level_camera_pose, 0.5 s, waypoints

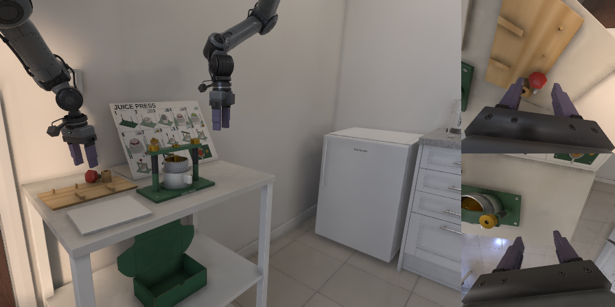R -32 139 992, 0 100 0, 41 0 91, 60. L -470 248 872, 6 99 13, -91 0 40, 57. Base. Camera 334, 0 24 97, 100 -1 0
R492535498500600500541500591060 L382562468506599513409500540057 B500500500

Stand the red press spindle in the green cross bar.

L383575470
